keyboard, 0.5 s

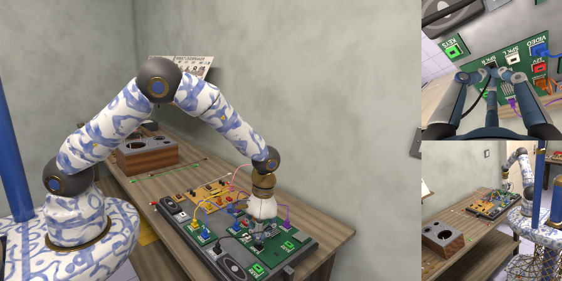R 154 496 572, 2 100 1, 29 -2 96, 1, tips 0 -10 148, 5 2 145, -8 6 147. Base. Camera 588, 1 33 95, 100 -2 0

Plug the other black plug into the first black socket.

> r2 e39 x1 index 2 3 3 middle 1 0 0
